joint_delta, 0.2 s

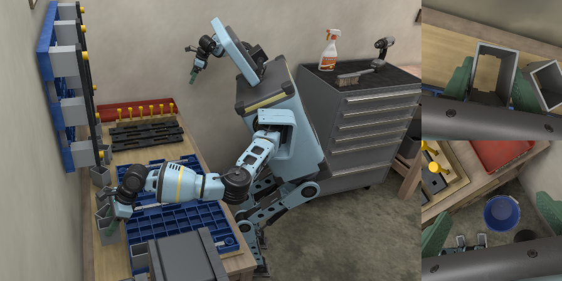R joints 146 76 -88 124 -86 92 44, 457 -350 230, 37 3 -93, 9 -100 0, 110. L joints 118 72 -81 72 -106 67 27, 604 641 116, 45 22 -86, 44 -90 0, 46. Torso joints 345. Base. Camera 251 1359 974, 4 -83 -56, -100 -8 5

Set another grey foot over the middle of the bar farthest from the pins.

L538518526553509563479492
